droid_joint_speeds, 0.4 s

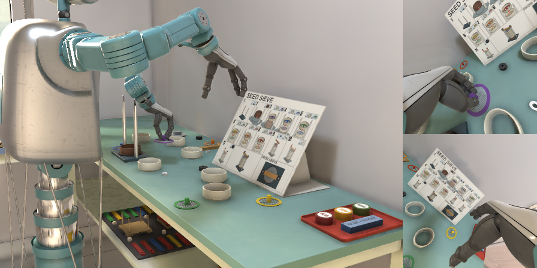R joints 105 94 -81 127 -101 73 -145, 410 -400 1099, 0 0 -100, 100 0 0, 96, tips 15 -12 123, 21 106 124, 4 106 125. L joints 92 18 -114 118 40 -87 120, 424 53 882, 0 0 -100, -99 -16 0, 7, tips 16 -36 123, 24 -58 125, 6 -58 125. Torso joints 319. Base. Camera -297 -1557 1273, 47 86 -21, 88 -48 0

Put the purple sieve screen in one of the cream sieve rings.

[0.00, 0.00, 0.00, 0.00, 0.00, 0.00, 0.00, 0.00, 0.000, 0.000, 0.000, 0.000, 0.000, 0.000, 0.000, 0.000, 0.000, -0.31, -0.15, -0.22, 0.09, -0.32, -0.19, 0.34, 1.00, 0.000, 0.000, 0.000, 0.000, 0.000, 0.000, 0.000, 0.000, 0.000, -0.001, 0.000, 0.000, 0.000]
